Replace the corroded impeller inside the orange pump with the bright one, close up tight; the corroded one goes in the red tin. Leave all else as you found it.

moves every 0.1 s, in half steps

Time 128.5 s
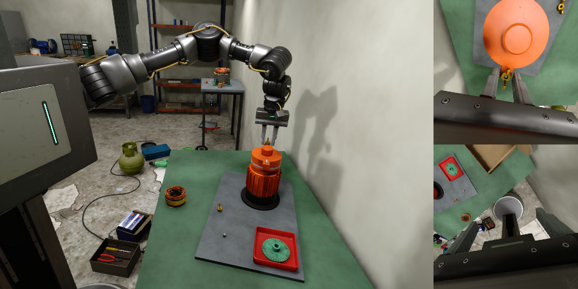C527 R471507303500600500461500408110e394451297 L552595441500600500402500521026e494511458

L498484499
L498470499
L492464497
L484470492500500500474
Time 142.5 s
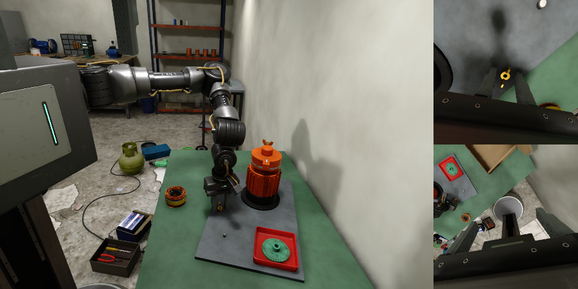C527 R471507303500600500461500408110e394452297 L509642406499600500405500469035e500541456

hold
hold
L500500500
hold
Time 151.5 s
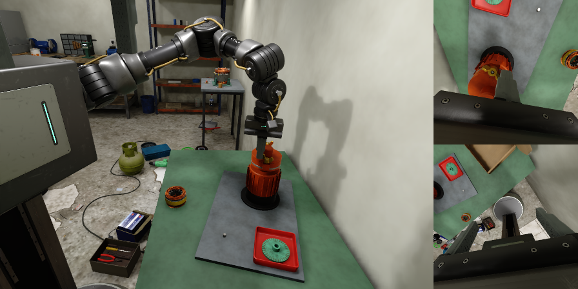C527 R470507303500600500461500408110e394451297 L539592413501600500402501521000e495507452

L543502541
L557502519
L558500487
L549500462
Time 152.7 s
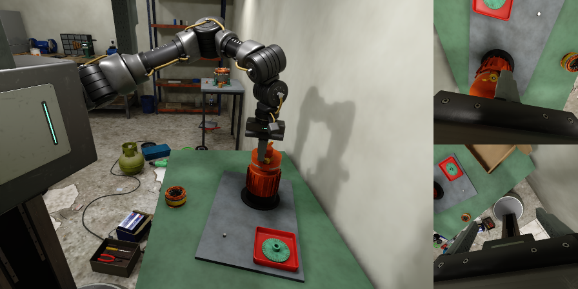C527 R470507303500600500461500408110e394451297 L539592410501600500402501521000e496507450

L515500556
L540500546
L557500519
L559500492
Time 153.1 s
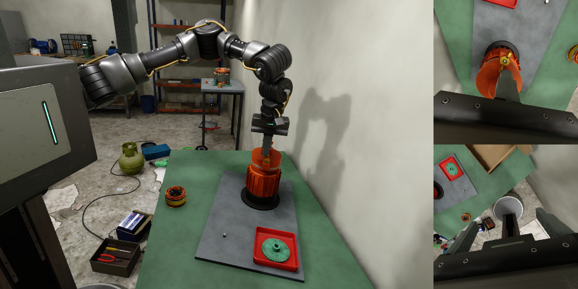C527 R470507303500600500461500408110e394451297 L546592417500600499402500521000e496508452

L548500464
L528500447e521498440
L499500441e511492460
L474500446
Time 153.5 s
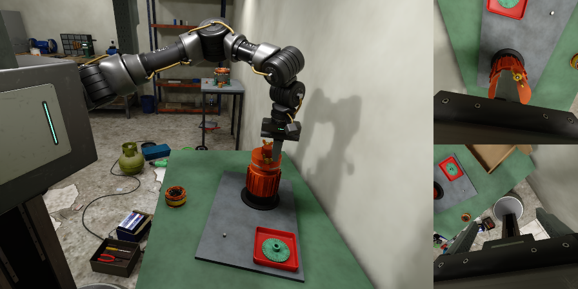C527 R471507303500600500461500408110e394451297 L550592408500600500402500521000e500508441

L450500467
L440500491
L444498522
L456498544
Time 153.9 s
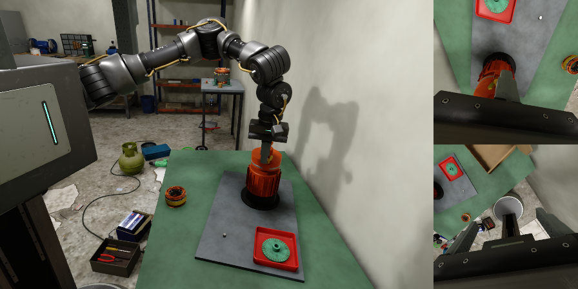C527 R471507303500600500461500408110e394451297 L540592407501600500402501521000e498507447

L485500559
L511502558
L538502545
L555500525
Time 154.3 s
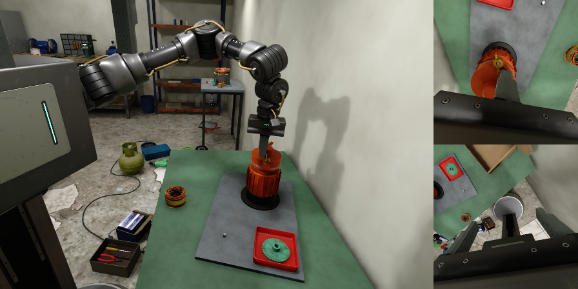C527 R470507303500600500461500408110e394451297 L543592416500600499402500521000e495509453

L558500494e522496445
L551500468
L529500445
L503500438
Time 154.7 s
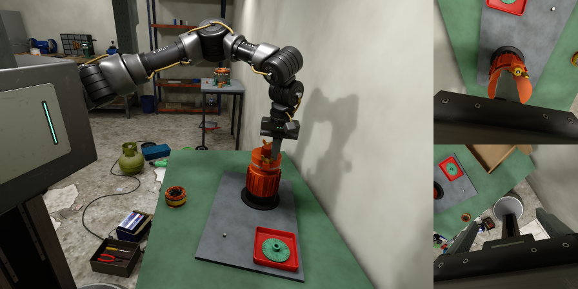C527 R471507303500600500461500408110e394451297 L551593410500600500402500521000e499508443

L475500449
L457496464
L463482484
L481466500500500500534
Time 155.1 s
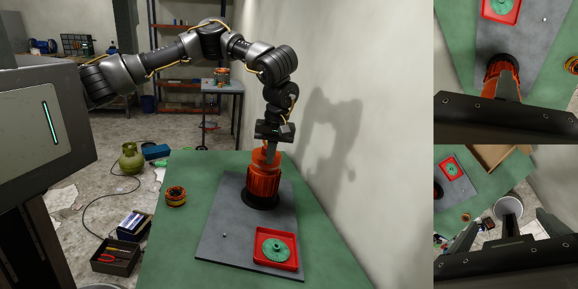C527 R471507303500600500461500408110e394451297 L545591404501600500402501521000e499507443

L496468526
L499482544
L500496538
hold
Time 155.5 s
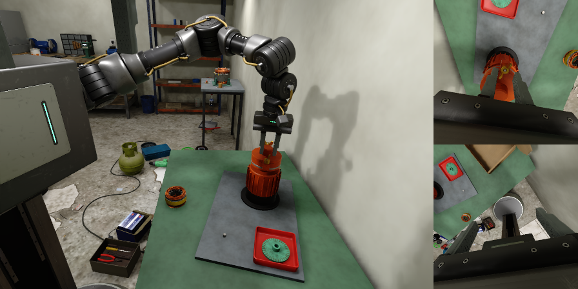C527 R470507303500600500461500408110e394451297 L545588410500600500402500521034e497506447

hold
hold
hold
hold
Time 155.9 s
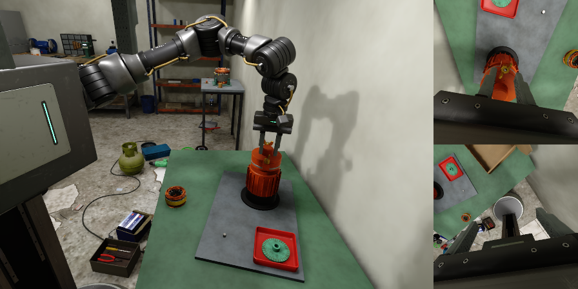C527 R470507303500600500461500408110e394451297 L545588410500600500402500521034e497506447

hold
hold
hold
L500510500500536500500
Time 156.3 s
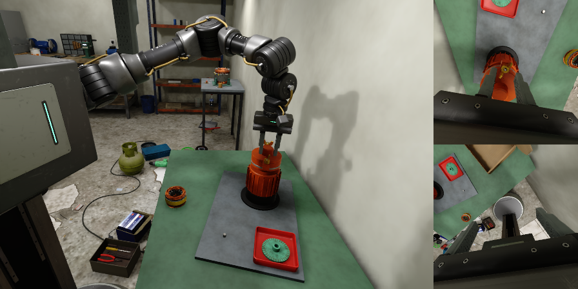C527 R471507303500600500461500408110e394451297 L545588411500600500402500522034e497506447

L500522500500568500500e500498496
L500534500500570500500
L500534500500548500500
L500528500500524500500
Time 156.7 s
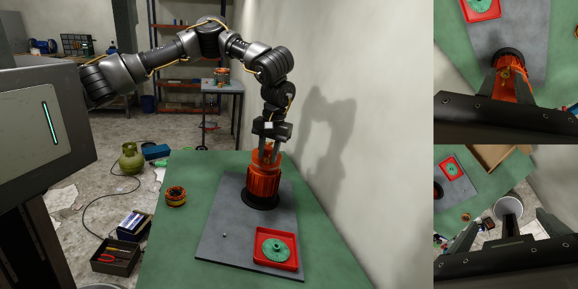C527 R470507303500600500461500408110e394451297 L545593411500600500417500556034e497506446

L500518500500508500466
hold
hold
hold
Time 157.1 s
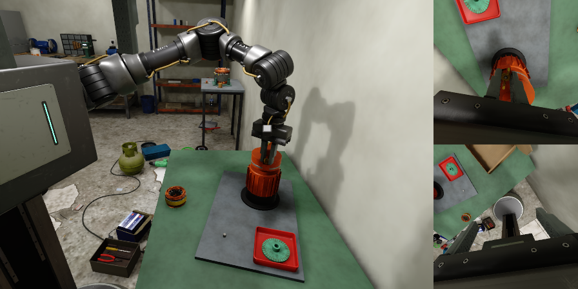C527 R471507303500600500461500408110e394451297 L545595411500600500420500560017e498508446

hold
hold
L500500500500506500500
L500500500500540500500e501504503
L500500500500578500500
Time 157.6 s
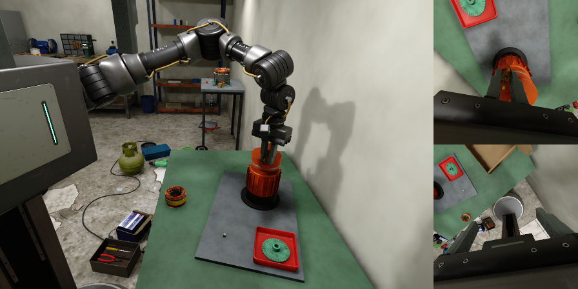C527 R470507303500600500461500408110e394451297 L545595411500600500430500571017e498508446

L500500500500602500500
L500500500500608500500e499502502
L500500500500608500500
L500498500500606500500e501504503
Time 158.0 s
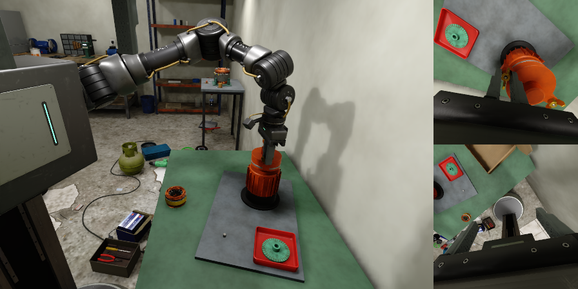C527 R471507303500600500461500408110e394452297 L545595411500600500493500600017e498508447

L500498500500606500500
L500498500500608500500e500500500
L500498500500608500500e502504501
L500498500500608500500
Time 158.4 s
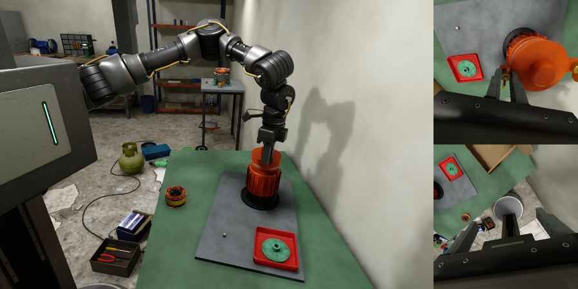C527 R471507303500600500461500408110e394451297 L545595411500600500560500580017e498508447

L498498499500608500500e502504501
L497500501500608500500
L497500501500608500500
L499500502500602500500e500500500
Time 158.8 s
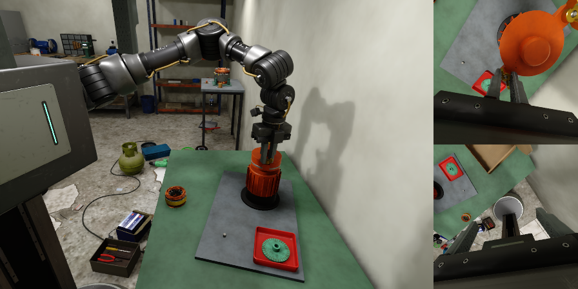C527 R470507303500600500461500408110e394451297 L545595411500600500598500521017e498508447

L500500500500570500500
hold
L498500499500510500500
hold
hold
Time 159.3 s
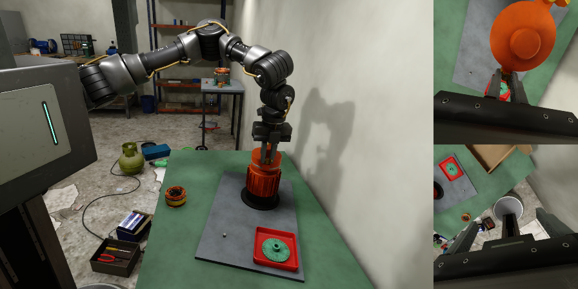C527 R470507303500600500461500408110e394451297 L545595411500600500600500501017e498508447

L498500499500504500517
hold
hold
hold
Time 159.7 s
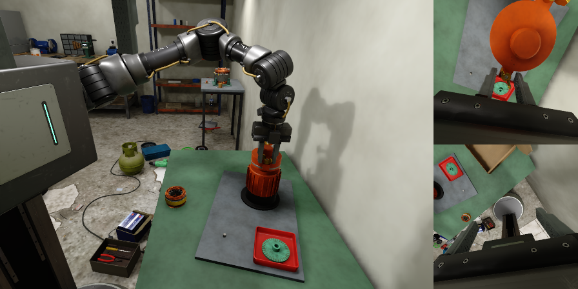C527 R470507303500600500461500408110e394451297 L545595411500600500600500500034e498508447

hold
hold
L500486500
L500466500
L493438503500500500540
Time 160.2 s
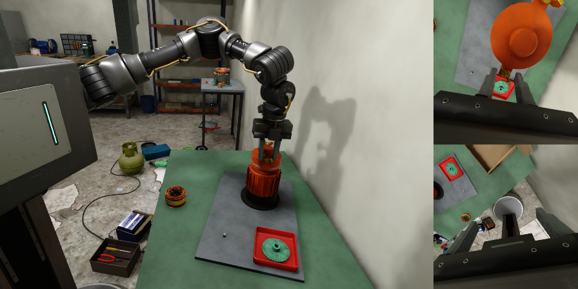C527 R471507303500600500461500408110e394451297 L545592411500600500600500499034e497507447

L479416511500500500540
L455414524500500500540
L428430540500500500540e450462565
L413454549502500501531e444470576
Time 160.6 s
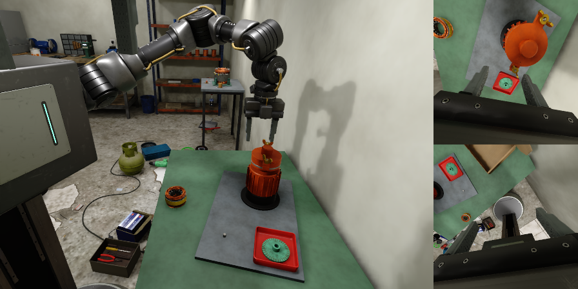C527 R470507303500600500461500408110e394451297 L535577416501600500600499499071e490499454

L414472548e445482574
L426484539e456496562
L443490531e467504550
L464494520e478504531
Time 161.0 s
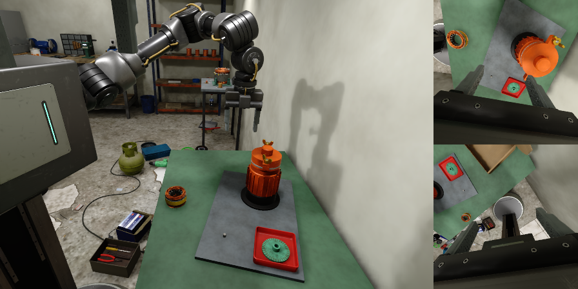C527 R470507303500600500461500408110e394451297 L523574422501600500600499499080e481497467

L482498510
L494500501499500502500
hold
hold
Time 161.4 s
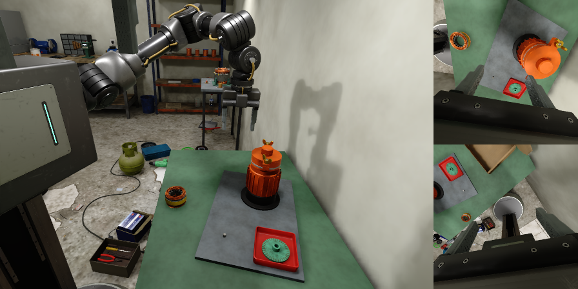C527 R471507303500600500461500408110e394452297 L521573424500600500600500499080e480498469

hold
hold
hold
hold
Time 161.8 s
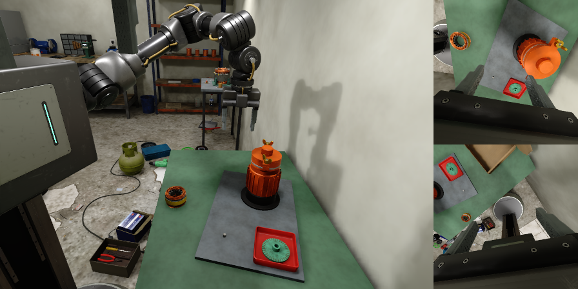C527 R470507303500600500461500408110e394452297 L521573424500600500600500499080e480498469

hold
hold
hold
hold
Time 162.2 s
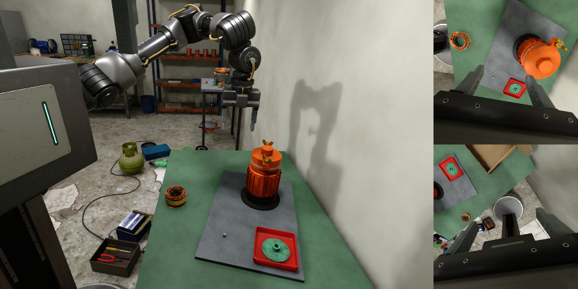C527 R470507303500600500461500408110e394452297 L521573424500600500600500499080e480498469

done
